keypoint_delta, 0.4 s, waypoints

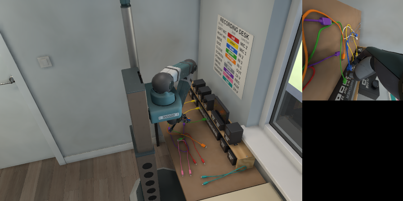R 164 1134 1233, 73 66 16, -22 0 98, 6, tips 15 32 124, 15 62 125, 7 45 62. Base. Camera 1219, -5 60 80, 100 9 0

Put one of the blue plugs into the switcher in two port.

R490493503499499515499499502t501507498i501494498m500499501 B500500500
